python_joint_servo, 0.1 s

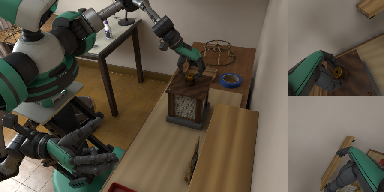R joints 5 24 19 138 -139 47 -85, 509 -256 1144, 66 75 9, 75 -65 -10, 96, tips 15 -12 123, 23 106 124, 6 106 125, -10 40 67, -22 39 60. L joints 128 50 -117 102 74 -66 68, 583 219 1031, 0 1 -100, -98 -22 0, 41, tips 15 -19 124, 24 -75 125, 6 -75 125, -10 -40 66, -21 -39 59. Torso joints 243. Base. Camera 771 -498 1533, -39 67 -63, 90 43 -10
right.servo_j([0.083, 0.418, 0.335, 2.403, -2.434, 0.821, -1.492])
right.gripper.move(0.096)
right.move_thumb(0.015, -0.012, 0.123)
right.move_index(0.023, 0.106, 0.124)
right.move_middle(0.006, 0.106, 0.125)
right.move_ring(-0.010, 0.040, 0.067)
right.move_little(-0.022, 0.039, 0.060)
left.servo_j([2.233, 0.870, -2.051, 1.783, 1.288, -1.159, 1.190])
left.gripper.move(0.041)
left.move_thumb(0.015, -0.019, 0.124)
left.move_index(0.024, -0.075, 0.125)
left.move_middle(0.006, -0.075, 0.125)
left.move_ring(-0.010, -0.040, 0.066)
left.move_little(-0.021, -0.039, 0.059)
torso.move(0.243)
base.move(0.000, 0.000, 0.000)

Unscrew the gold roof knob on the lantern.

right.servo_j([0.085, 0.418, 0.335, 2.402, -2.436, 0.822, -1.491])
right.move_little(-0.021, 0.040, 0.061)
left.servo_j([2.187, 0.981, -2.000, 1.747, 1.492, -0.936, 0.566])
